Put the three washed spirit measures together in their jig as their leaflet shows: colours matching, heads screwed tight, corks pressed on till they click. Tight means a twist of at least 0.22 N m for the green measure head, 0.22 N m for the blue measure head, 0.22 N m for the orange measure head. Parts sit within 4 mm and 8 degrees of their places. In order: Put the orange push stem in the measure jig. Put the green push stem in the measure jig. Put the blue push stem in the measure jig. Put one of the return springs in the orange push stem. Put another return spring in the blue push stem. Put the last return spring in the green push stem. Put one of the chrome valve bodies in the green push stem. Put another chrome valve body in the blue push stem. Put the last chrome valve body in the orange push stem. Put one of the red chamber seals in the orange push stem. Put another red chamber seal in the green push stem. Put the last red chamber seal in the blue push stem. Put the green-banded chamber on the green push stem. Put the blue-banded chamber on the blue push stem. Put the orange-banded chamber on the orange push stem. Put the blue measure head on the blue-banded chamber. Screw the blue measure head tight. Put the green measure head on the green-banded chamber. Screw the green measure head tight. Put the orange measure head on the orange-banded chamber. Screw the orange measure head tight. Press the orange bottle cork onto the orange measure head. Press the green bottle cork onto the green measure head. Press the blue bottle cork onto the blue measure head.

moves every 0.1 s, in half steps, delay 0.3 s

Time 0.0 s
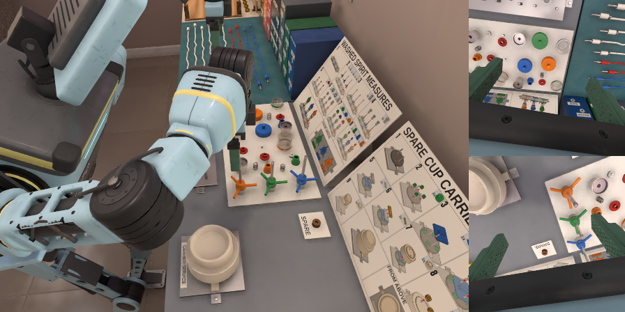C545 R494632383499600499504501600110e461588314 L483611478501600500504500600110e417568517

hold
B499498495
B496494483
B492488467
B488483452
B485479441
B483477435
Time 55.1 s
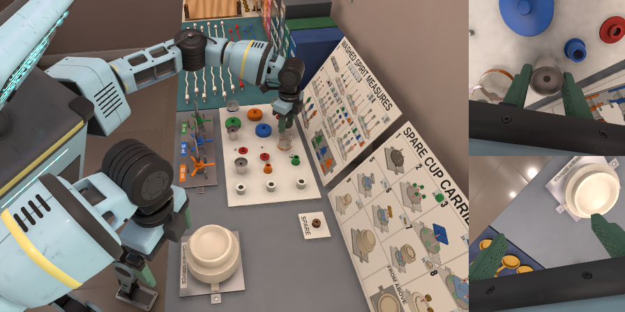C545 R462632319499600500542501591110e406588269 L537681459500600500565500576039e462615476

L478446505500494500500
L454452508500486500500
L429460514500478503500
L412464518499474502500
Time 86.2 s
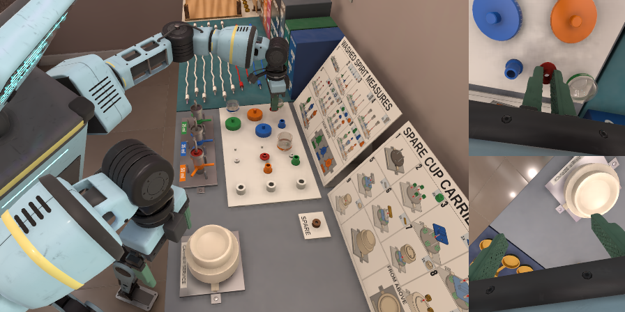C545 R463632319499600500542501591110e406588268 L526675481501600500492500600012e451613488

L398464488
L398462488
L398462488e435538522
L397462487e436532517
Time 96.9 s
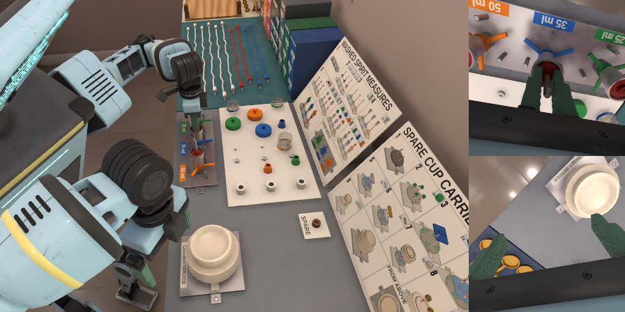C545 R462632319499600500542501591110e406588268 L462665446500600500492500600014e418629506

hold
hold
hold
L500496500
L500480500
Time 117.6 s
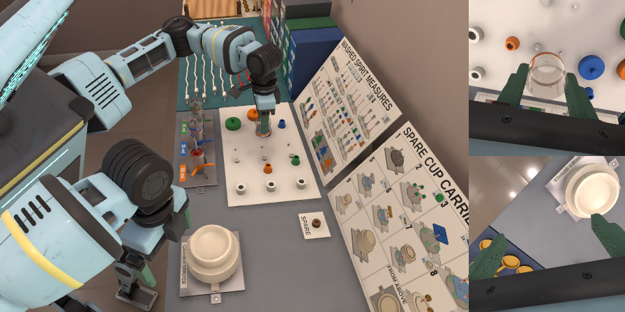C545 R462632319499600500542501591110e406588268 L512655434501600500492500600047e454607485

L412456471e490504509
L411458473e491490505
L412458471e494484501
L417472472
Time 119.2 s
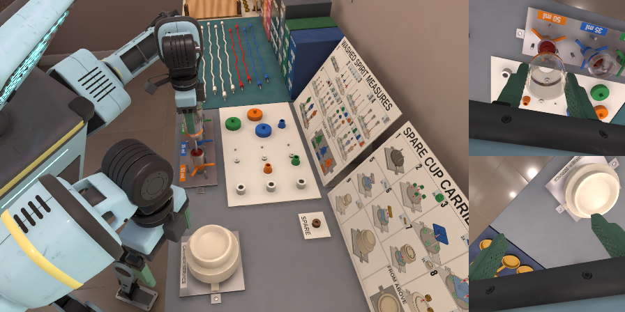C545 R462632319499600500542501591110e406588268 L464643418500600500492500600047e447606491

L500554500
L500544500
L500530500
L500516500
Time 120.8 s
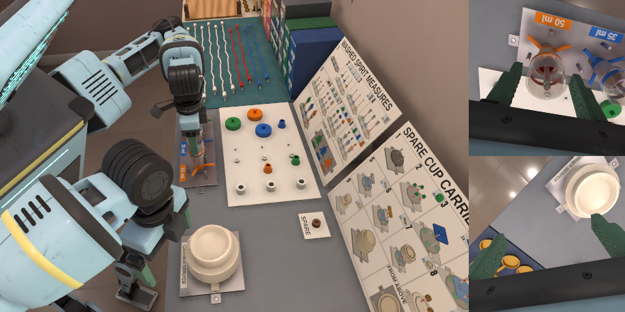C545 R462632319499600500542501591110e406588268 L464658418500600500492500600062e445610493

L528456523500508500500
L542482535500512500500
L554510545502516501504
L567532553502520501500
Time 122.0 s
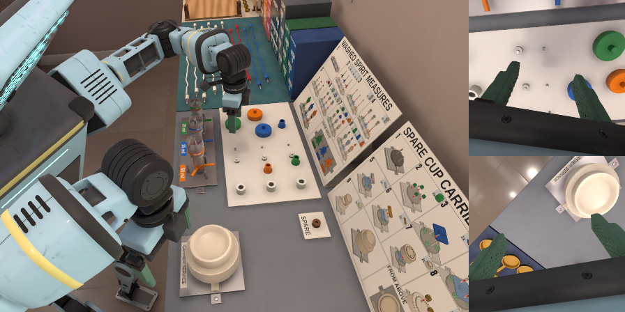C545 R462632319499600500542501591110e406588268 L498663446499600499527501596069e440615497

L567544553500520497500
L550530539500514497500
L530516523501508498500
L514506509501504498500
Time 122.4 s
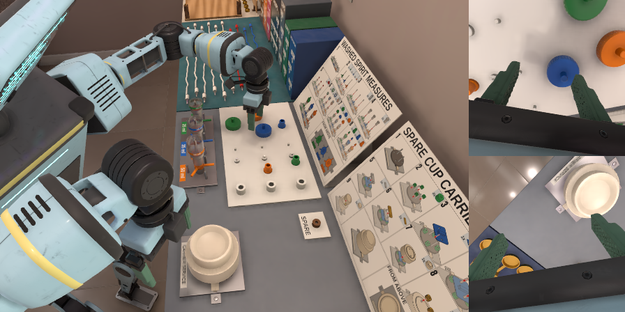C545 R462632319499600500542501591110e406588268 L512672458499600500542501591069e444615494

hold
hold
L498514499
L500528500
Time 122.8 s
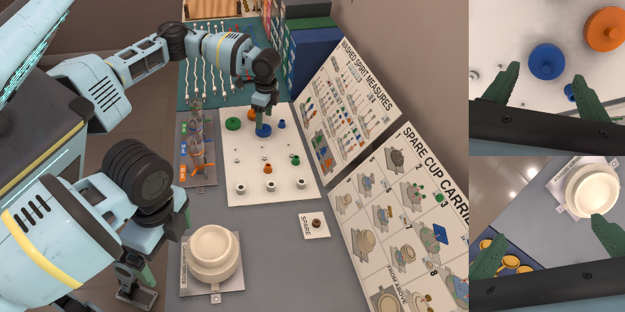C545 R462632319499600500542501591110e406588268 L518675462500600500547500588069e447614492

L500540500
L500542500
L500534500
L500522500
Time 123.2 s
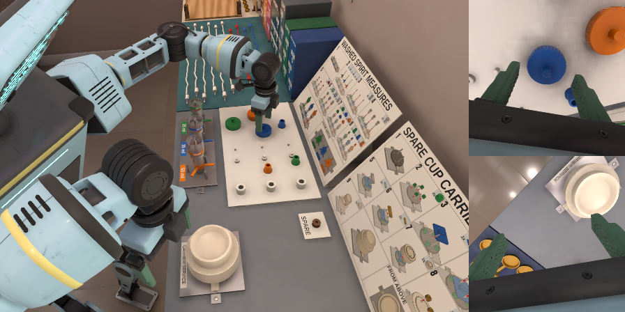C545 R462632319499600500542501591110e406588268 L518680462500600500547500588069e447615492

L498514499
L500508500
L500504500
hold
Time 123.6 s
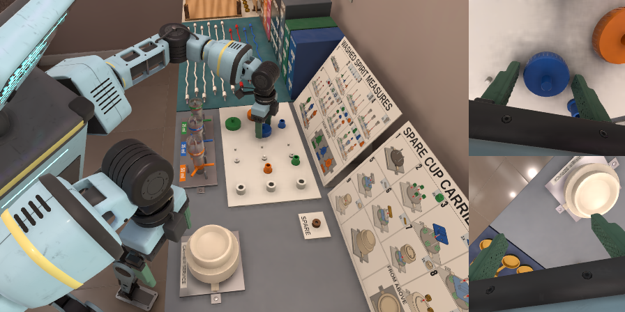C545 R462632319499600500542501591110e406588268 L518686462500600500547500588069e448616491

L500500500500500500481
hold
hold
hold
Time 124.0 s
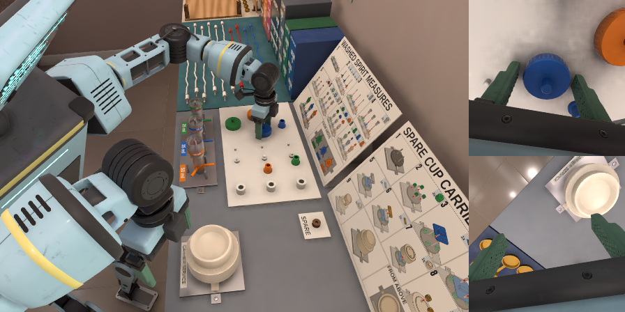C545 R462632319499600500542501591110e406588268 L518687462500600500547500588069e448616491

L500496500
L500480500
L498460499500498500490
L488446495500494500500
L474442491500486500500
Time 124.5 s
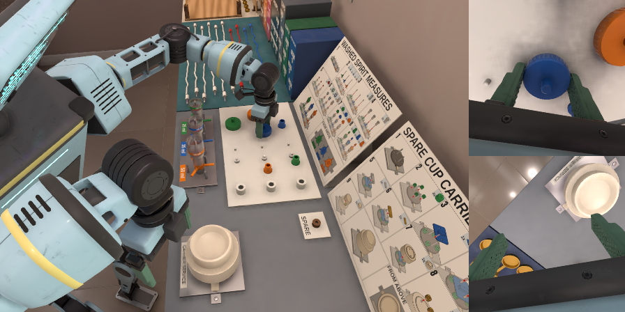C545 R462632319499600500542501591110e406588268 L518686462500600500547500588056e448616491

L452446486500474500500
L434450482500466500500
L429450480500464500500
L427450478500462503500
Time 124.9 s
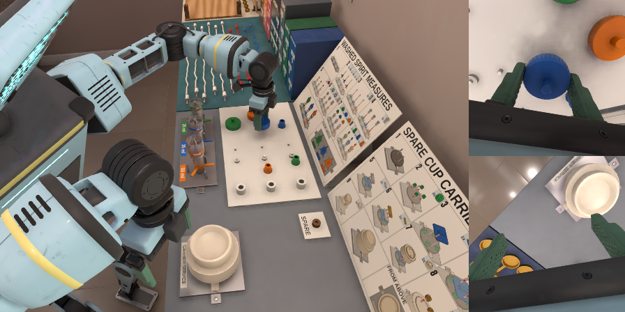C545 R463632319499600500542501591110e406588268 L515676461500600500542500591056e445615494

L428452477500462503500
L428452477499462502500
L427452478500462500500
L427452478502462501500
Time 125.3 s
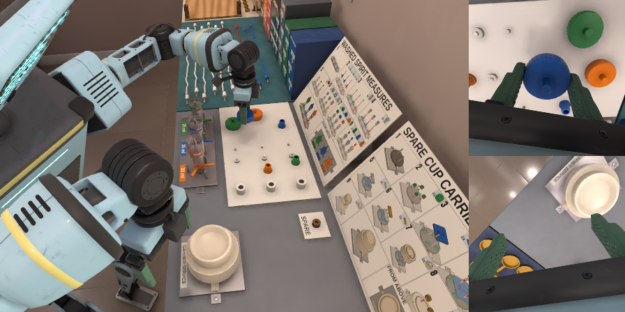C545 R462632319499600500542501591110e406588268 L500665457501600500516500599056e436618500

L427454478500462503500
L427460478499462502500e482506509
L427474478499460502500e480504509
L427490478500462503500
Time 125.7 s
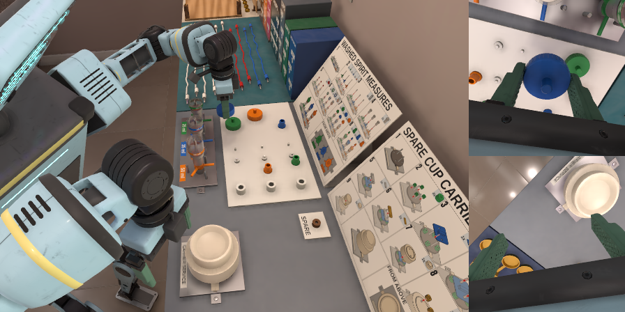C545 R462632319499600500542501591110e406588268 L484654452501600501487499599056e430621503

L440502481500468503500
L453510484499476502500
L474508491499486502500
hold
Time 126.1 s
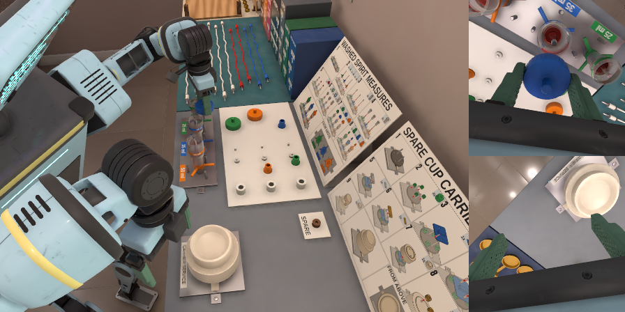C545 R462632319499600500542501591110e406588268 L468648448501600501459500591056e425623504

hold
hold
L498522499
L498542499
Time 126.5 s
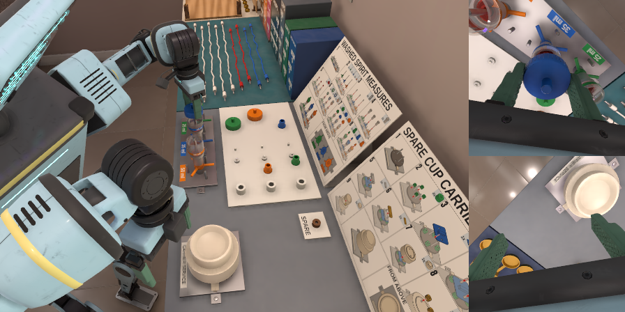C545 R462632319499600500542501591110e406588268 L462649446500600500449500586056e423624505

L498536499
L500518500500508500500
L500508500500546500500
L500502500500586500500
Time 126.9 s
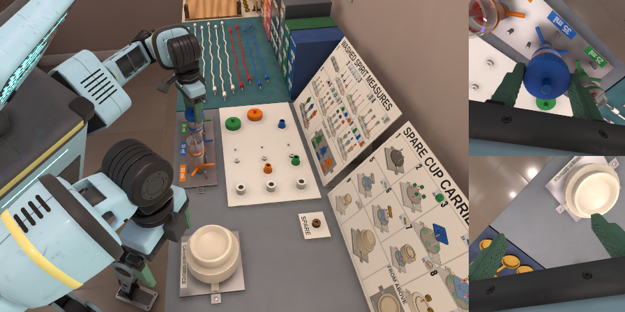C545 R462632319499600500542501591110e406588268 L462655446500600500449500586056e421626506

L500502500500606500500
L500502500499610502500e500500500
L500504500499610502500
L500504500500610500500
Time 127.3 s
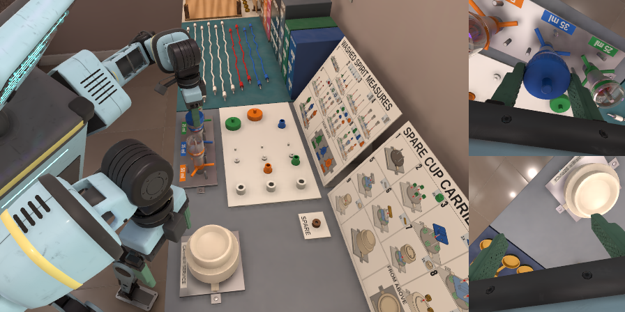C545 R462632319499600500542501591110e406588268 L462656445500600500480500598056e421627506

L500504500500610500500
L500504500499610502500e496496502
L500504500499610502500
L498502499499610502500
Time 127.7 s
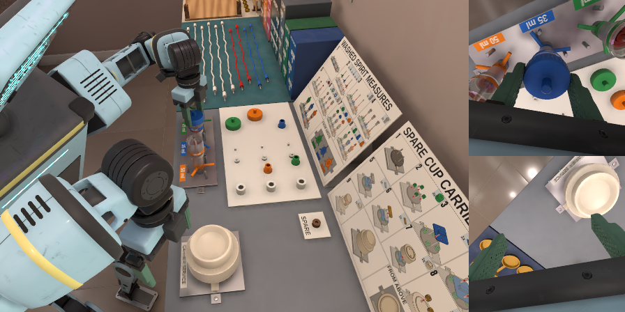C545 R462632319499600500542501591110e406588268 L462656446500600501566499575056e421627505

L498502499499612502500
L498504499499612502500
L498504499499610502500
L499504502499610502500
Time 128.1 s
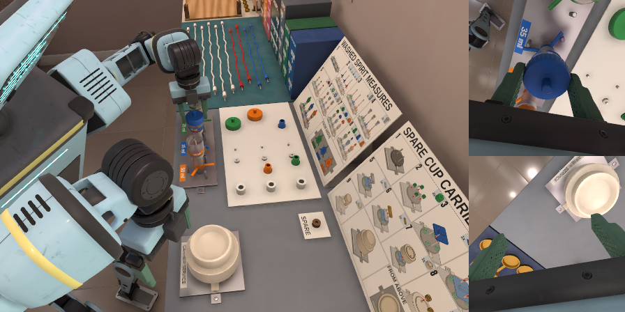C545 R462632319499600500542501591110e406588268 L462656446501600500599499512056e421627506

L499504502499608502500e498500499
L500504500500608503500
L500504500502610501500
L499504502499610502500
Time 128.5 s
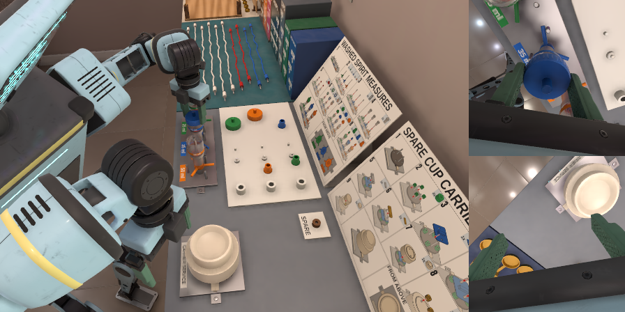C545 R462632319499600500542501591110e406588268 L462656446501600500576499435056e421628505

L499504502499608502500
L497504500500608500500e497496500
L497504500500610500500
L499504502500604503510
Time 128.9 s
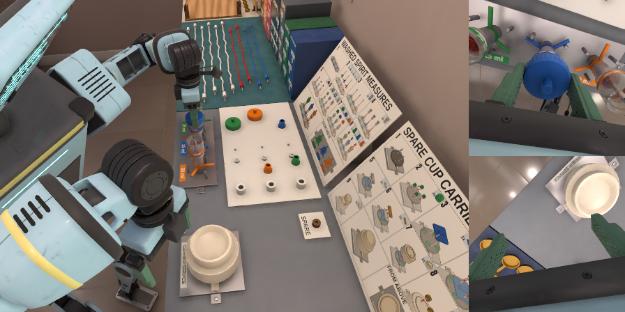C545 R462632319499600500542501591110e406588268 L462656445500600500503500400056e421628505

L499504502500562503500
L500500500500512500500
L500498500500454500500
L500500500500412500500
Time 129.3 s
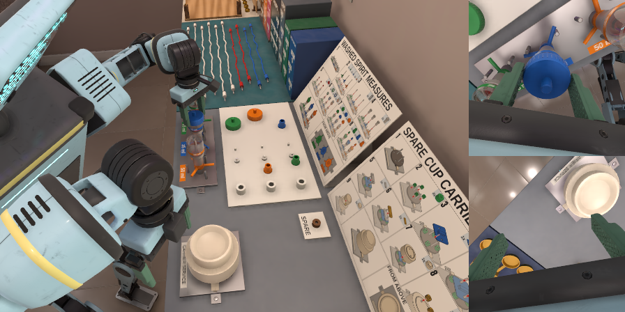C545 R462632319499600500542501591110e406588268 L462657446500600500430500428065e421628505

L500500500500394500500
L500500500500390500500
L500500500500390500500e500494500
L500500500500390500500
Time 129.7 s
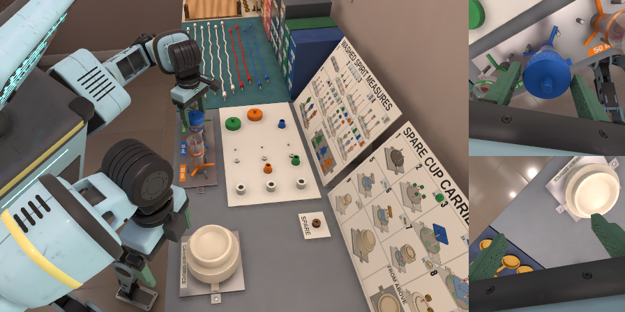C545 R462632319499600500542501591110e406588268 L462657446500600500459500409066e421629505

L500500500500390500500
L500500500501390498500
L500500500503392500500
L500500500500390500500e497492500
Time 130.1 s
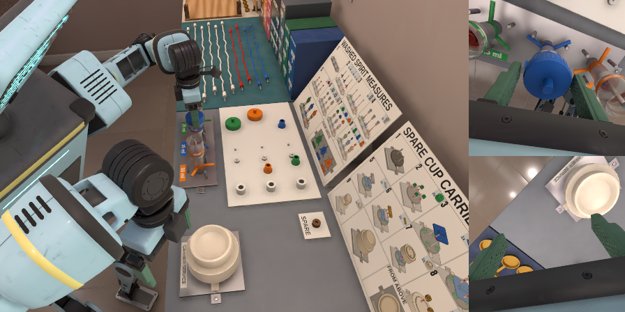C545 R462633319499600500542501591110e406588268 L462657446500600500530500405066e421628506

L500500500500390500500
L500500500500390500500
L500502500500390500500
L500500500500390500500
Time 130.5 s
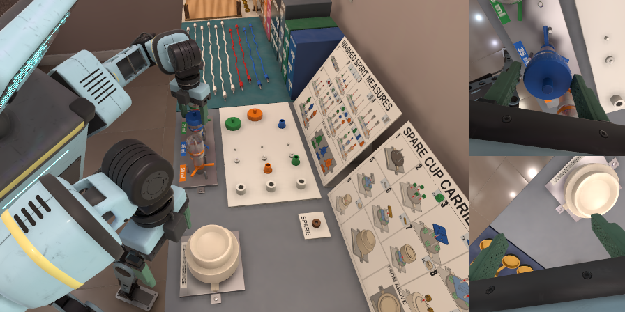C545 R462632319499600500542501591110e406587269 L462657446500600500595500468066e420627506

L500500500500392500500
L500500500500392500500e500490500
L500500500500390500500
L500500500500392500500
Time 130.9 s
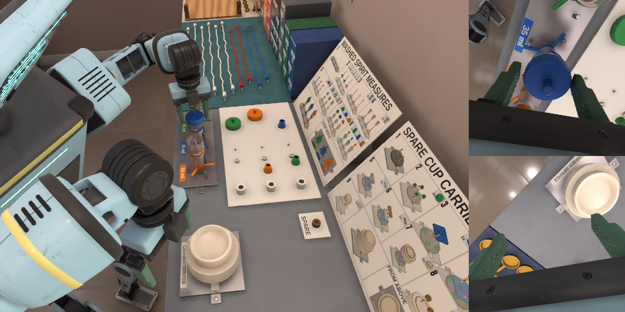C545 R462632319499600500542501591110e406588268 L462657446500600500592500539066e420628506

L500498500500390500500
L500500500502390501500
L500500500500392500500
L500500500500390500500
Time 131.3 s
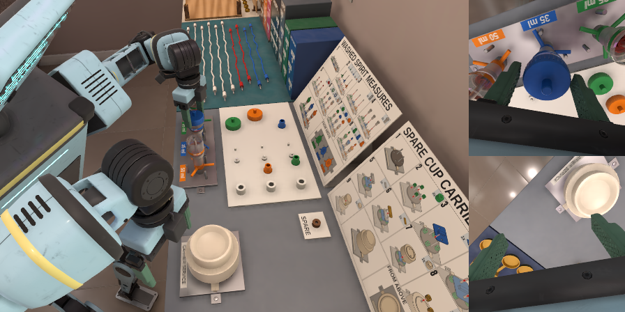C545 R462632319499600500542501591110e406588268 L462657446500600500534500594066e420627506

L500500500500390500500
L500500500501392498500e500494500
L500500500501392498500
L500500500500392500500
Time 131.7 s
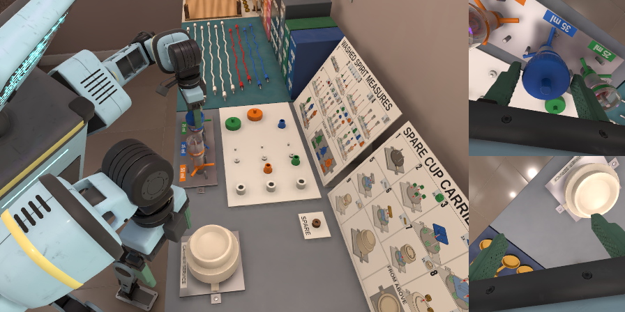C545 R462632319499600500542501591110e406588268 L462657446500600500444500583066e421627506

L500500500500392500500
L500500500500398500484
L500500500500434500500e500496500
L500500500500476500500
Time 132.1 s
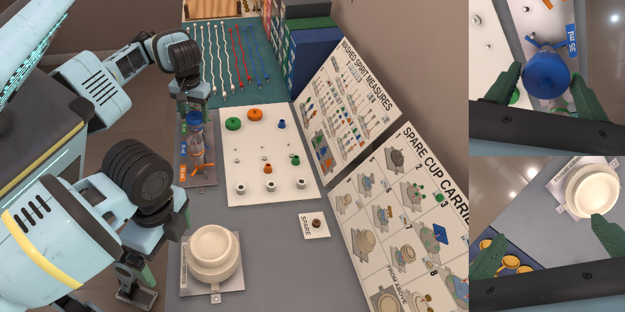C545 R462632319499600500542501591110e406588268 L462657446500600500403500526066e420626506

L500500500500496500500
hold
L500500500500500500492
hold
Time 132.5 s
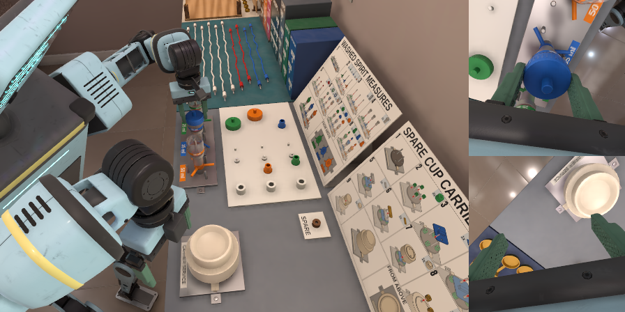C545 R462633319499600500542501591110e406588269 L462657446500600500403500476056e420626506

L500500500500508500500
L500500500500546500500
L500500500500588500500
L500500500500606500500
L500500500500610500500e500498500
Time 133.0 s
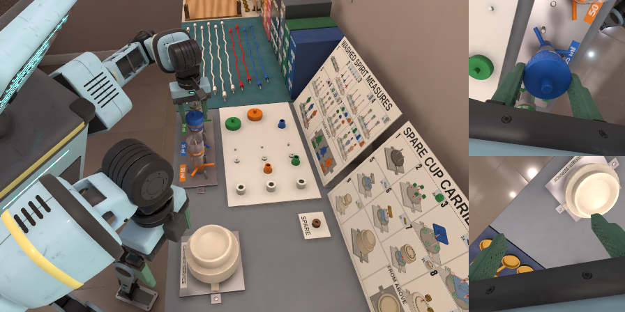C545 R462632319499600500542501591110e406588269 L462657446500600500402500482055e420626506

L498500499499610502500
L498500499499608502500
L500500500499608502500
L500500500499610502500e501498498
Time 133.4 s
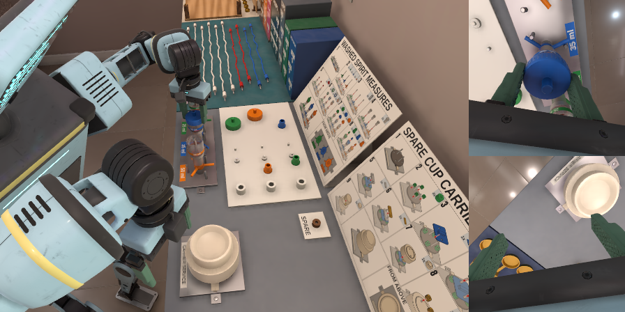C545 R462632319499600500542501591110e406588269 L462657446500600500413500549055e420626506

L500500500500608500500
L500500500500608500500
L500500500499610502500
L500500500499610502500e500500500
